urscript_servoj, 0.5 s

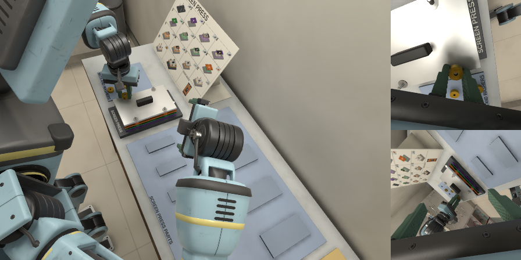R joints 133 71 -80 116 -57 69 90, 459 -225 1100, 20 66 -73, -60 -50 -62, 110. L joints 127 31 -95 118 96 -86 -43, 419 95 923, 0 0 -100, -78 62 0, 23. Torso joints 379. Base. Camera 219 -501 1631, 39 39 -83, 81 -58 10
servoj([2.3144, 1.2336, -1.3961, 2.0203, -0.9961, 1.2045, 1.5658]) # right
rq_move(1) # right
servoj([2.2185, 0.5465, -1.6608, 2.0544, 1.6686, -1.4979, -0.7421]) # left
rq_move(201) # left
set_torso([0.379])
set_base([0.000, 0.000, 0.0000])

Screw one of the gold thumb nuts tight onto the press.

servoj([2.1871, 0.5494, -1.6246, 2.0585, 1.6487, -1.5273, -1.8608]) # left
rq_move(214) # left
set_base([0.000, 0.000, -0.0003])
